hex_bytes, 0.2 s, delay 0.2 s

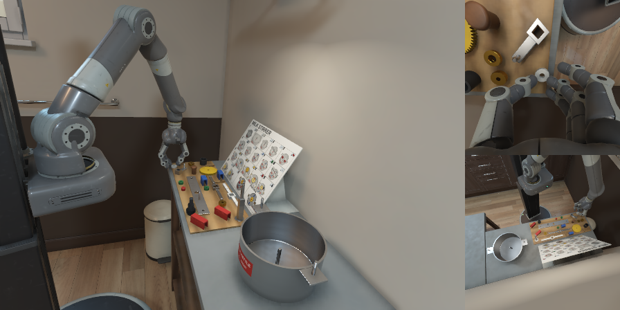R -248 490 1130, -2 100 -1, -94 -2 -33, 17, tips 0 -22 176, 30 36 178, 0 18 178, -30 18 178. Camera 525, 3 36 93, 100 -9 0

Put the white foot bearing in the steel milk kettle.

800800800800800800FFF8007E380C8008008008007EA7E5800800800
